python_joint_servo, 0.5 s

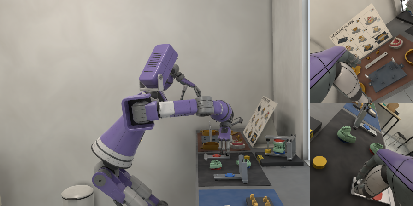R joints 127 -2 -112 68 98 -108 173, 512 -16 31, 1 0 -100, -26 -97 0, 9, tips 15 34 125, 21 59 125, 4 56 125, -12 52 122. L joints -32 73 113 124 99 -98 19, 319 419 292, 0 0 -100, -100 0 0, 96, tips 15 12 123, 21 -106 124, 4 -106 125, -13 -107 122. Torso joints 339. Base. Camera 344 -1876 558, -11 99 -12, 99 11 -6
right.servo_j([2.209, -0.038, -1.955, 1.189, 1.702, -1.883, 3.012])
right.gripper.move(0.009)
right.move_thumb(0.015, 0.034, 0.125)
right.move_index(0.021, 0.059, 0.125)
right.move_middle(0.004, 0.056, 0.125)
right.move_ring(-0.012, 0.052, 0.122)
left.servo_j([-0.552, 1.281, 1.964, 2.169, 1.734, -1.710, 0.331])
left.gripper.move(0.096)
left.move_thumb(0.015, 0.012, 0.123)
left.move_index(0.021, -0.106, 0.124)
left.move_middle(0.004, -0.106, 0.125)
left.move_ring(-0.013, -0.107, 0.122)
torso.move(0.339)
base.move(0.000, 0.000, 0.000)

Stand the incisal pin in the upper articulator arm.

right.servo_j([2.256, 0.015, -1.980, 1.413, 1.540, -1.799, 2.801])
right.gripper.move(0.023)
right.move_thumb(0.015, 0.027, 0.125)
right.move_index(0.021, 0.067, 0.125)
right.move_middle(0.004, 0.066, 0.125)
right.move_ring(-0.012, 0.062, 0.122)
